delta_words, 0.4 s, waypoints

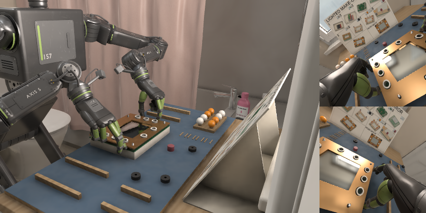R -146 372 705, 7 99 9, 81 0 -59, 96, tips 12 -6 123, 27 106 124, 7 105 125, -10 40 66, -21 39 59. L -24 373 910, -4 99 -10, -85 2 53, 32, tips 17 -14 125, 16 -79 125, 7 -43 74, -10 -40 66, -21 -40 59. Base. Camera 423, 1 34 94, 100 -3 0

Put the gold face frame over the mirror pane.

R left 6 up 26 near 8 ccw 1 tipright 1t505497500i504502498m499499500r500500499l500500499 L right 3 up 27 away 9 cw 1 close 1t499500500i501501501m500500499r500500500l500500500 B500500500
